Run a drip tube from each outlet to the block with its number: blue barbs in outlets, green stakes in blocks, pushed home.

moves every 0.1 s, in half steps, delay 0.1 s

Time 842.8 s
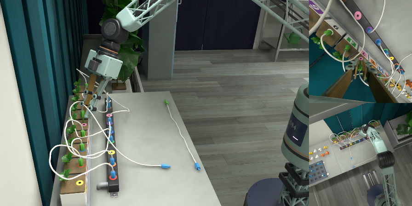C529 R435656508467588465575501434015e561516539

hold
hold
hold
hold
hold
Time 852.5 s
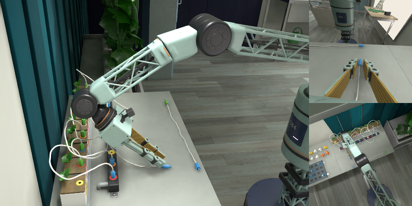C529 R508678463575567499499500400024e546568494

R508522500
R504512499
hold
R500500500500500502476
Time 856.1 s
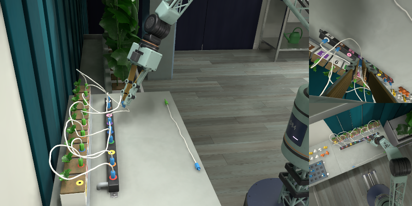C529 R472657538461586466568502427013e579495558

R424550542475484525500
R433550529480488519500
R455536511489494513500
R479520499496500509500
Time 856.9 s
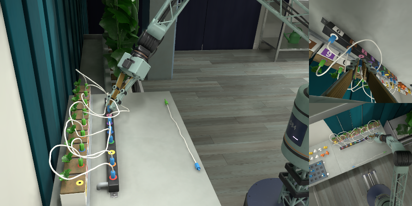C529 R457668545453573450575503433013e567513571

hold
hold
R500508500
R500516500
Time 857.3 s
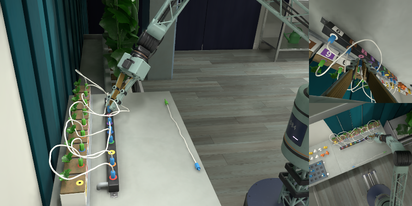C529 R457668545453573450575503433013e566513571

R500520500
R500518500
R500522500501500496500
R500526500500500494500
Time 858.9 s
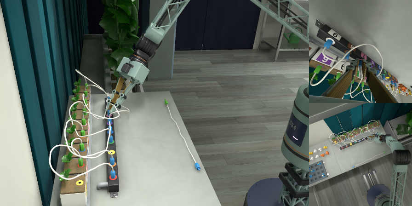C529 R456674545455574450575500433015e564517572

hold
R502498500505500495500
R504496499515500486500
R502494501518500483500
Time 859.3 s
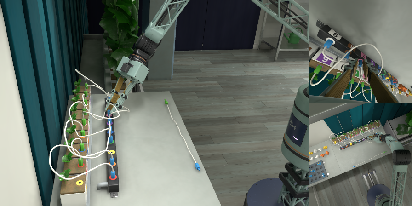C529 R457673545458577453575500434022e565516569

R499496502514500488500
hold
hold
hold
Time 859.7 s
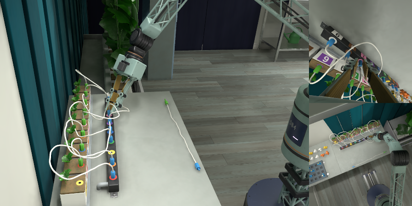C529 R457673546462582457575500434022e565514567

R500500500500500500478
hold
hold
hold
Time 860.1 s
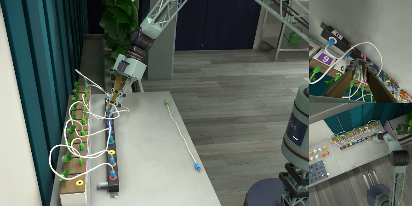C529 R457673545462582457575500434013e565514567

hold
hold
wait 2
R500506498509500494500
R499512496516500488500
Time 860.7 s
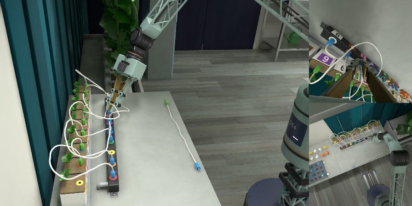C529 R457673545462582457575500434013e565514567

R497520497514500488500
R499528496507502496500
R500534498
R500536498
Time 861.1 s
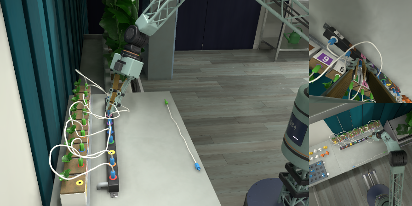C529 R456672545468587463575500434013e564514563

R500536498506500492500
R499534496
R499524496502500500500
R499512496500500500500
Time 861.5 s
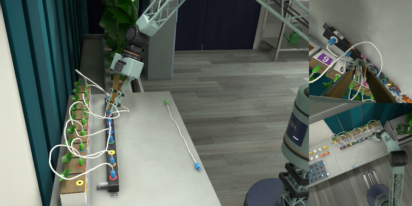C529 R457673545467587463575501434013e565514563

R500506498501500498500
R500500498501500498500
hold
hold
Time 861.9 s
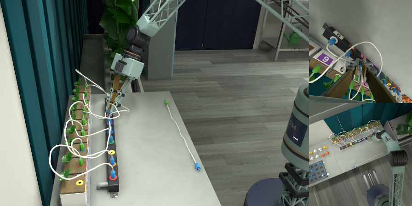C529 R456673545467587463575500434013e565514563

R500500498500500500511
hold
hold
hold
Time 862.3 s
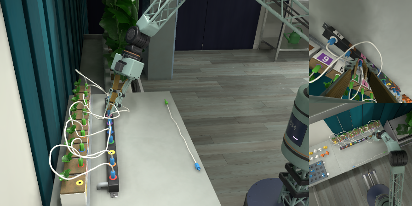C529 R456673545467587463575500434024e565513563

R500496500
R506484507
R514466513498504500500
R529436524491514498500
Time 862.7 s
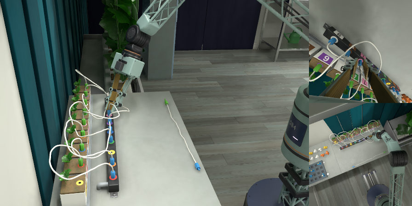C529 R458669546466587463574500433024e567511563

R544414528485526491500
R561402520477536483500
R573412502469542477500
R582442475466544469500
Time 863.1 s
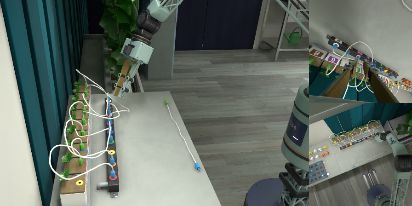C529 R469651550464584459555483418024e580495567

R585474452464542464500
R581502436463538460500
R576516433464536455500
R574524434466536453500
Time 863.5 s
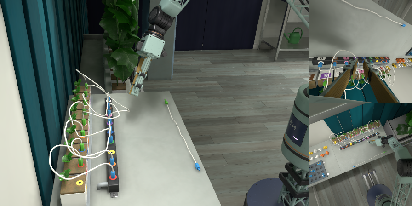C529 R484648540469581450525456414024e585490566

R572528432467534452500
R572530434469532452500
R572532434471532450500
R572534434470532448500
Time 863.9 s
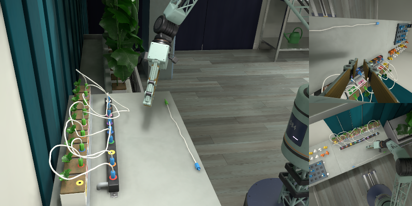C529 R501654525482576438479435427024e582492564

R570534435472532447500
R569534437476530444500
R569534437478528444500
R567534440478528444500
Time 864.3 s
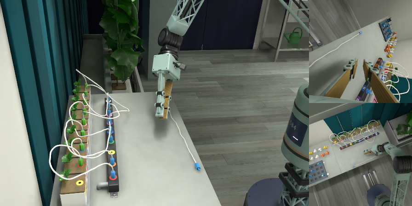C529 R515661512493569428440440448024e576498562

R569532439480526443500
R569532437481526441500
R567532438483524440500
R567534438485522440500
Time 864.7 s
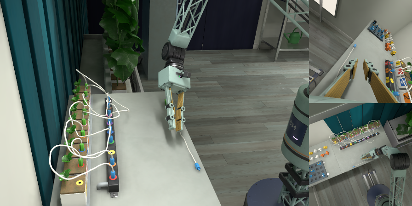C529 R529667499504560420411465469024e569507560

R563534437487520439500
R551536440489514449500
R539536451493508465500
R523526467497502480500
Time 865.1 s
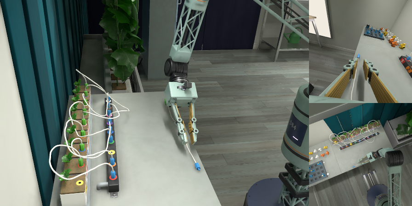C529 R540674487514551415402497482024e561518555

R510514483
hold
hold
R500502500
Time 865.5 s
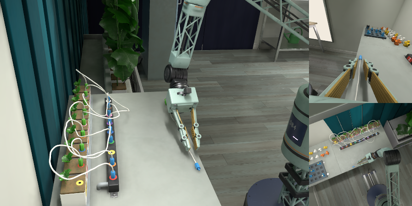C529 R541676485516550415402500482024e559520554

hold
hold
hold
R505500472
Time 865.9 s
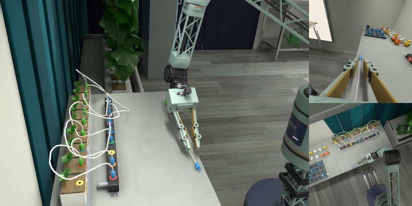C529 R541676485516550415402500482024e559520553

R513502443
R516514426500502500500
R513522437
R508530459
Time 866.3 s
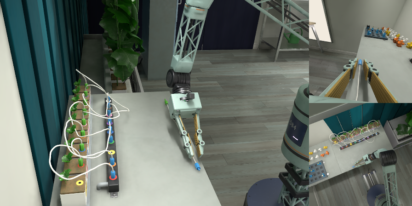C529 R544678473516550415402500482024e559520546

R503528481
R500518494
hold
hold
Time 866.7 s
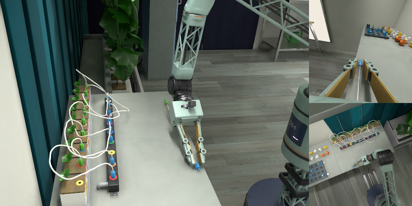C529 R544683469515550415402500482024e556525541

R500500502500500500476
hold
hold
hold
hold
